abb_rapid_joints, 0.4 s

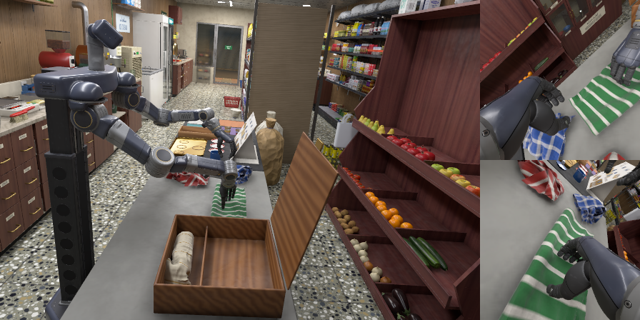R joints 2 62 -66 27 94 -64 -79, 590 10 31, 0 0 -100, 0 100 0, 62, tips 15 8 124, 21 85 126, 4 85 125, -13 86 121, -28 88 109. L joints 58 63 -77 89 59 -59 12, 584 244 184, 6 -11 -99, -96 25 -8, 30, tips 15 -24 124, 21 -70 125, 4 -70 125, -12 -69 121, -28 -71 109. Torso joints 630. Base. Camera 595 -1397 745, 4 94 -33, 100 -1 8
T_ROB_R: MoveAbsJ [2.0,62.2,-65.9,27.5,93.9,-64.4,-79.4], vmax, fine, tool0;
T_ROB_R: g_MoveTo 62.2;
T_ROB_R: Set_thumb [14.8,8.1,124.4];
T_ROB_R: Set_index [21.2,85.2,125.6];
T_ROB_R: Set_middle [3.7,85.4,125.2];
T_ROB_R: Set_ring [-12.8,85.9,121.4];
T_ROB_R: Set_little [-27.9,87.5,109.4];
T_ROB_L: MoveAbsJ [58.0,63.4,-76.6,88.7,59.4,-59.3,11.9], vmax, fine, tool0;
T_ROB_L: g_MoveTo 30.5;
T_ROB_L: Set_thumb [15.1,-24.1,124.2];
T_ROB_L: Set_index [20.8,-69.6,125.2];
T_ROB_L: Set_middle [4.0,-69.5,125.1];
T_ROB_L: Set_ring [-12.4,-69.4,121.2];
T_ROB_L: Set_little [-27.6,-71.5,108.9];
Set_torso [630.2];
Set_base [0.0,0.0,0.0];

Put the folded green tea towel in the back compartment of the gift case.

T_ROB_R: MoveAbsJ [0.8,61.4,-65.1,25.1,94.2,-63.6,-81.4], vmax, fine, tool0;
T_ROB_R: g_MoveTo 62.1;
T_ROB_R: Set_thumb [14.9,7.8,124.3];
T_ROB_R: Set_index [21.2,85.4,125.6];
T_ROB_R: Set_middle [3.7,85.5,125.2];
T_ROB_R: Set_ring [-12.8,86.1,121.4];
T_ROB_R: Set_little [-28.0,87.5,109.5];
T_ROB_L: g_MoveTo 30.7;
T_ROB_L: Set_thumb [15.0,-23.4,124.4];
T_ROB_L: Set_index [20.9,-70.2,125.3];
T_ROB_L: Set_middle [4.6,-69.6,125.4];
T_ROB_L: Set_ring [-12.4,-69.5,121.1];
T_ROB_L: Set_little [-28.0,-71.0,109.2];
Set_base [-0.1,0.0,0.0];
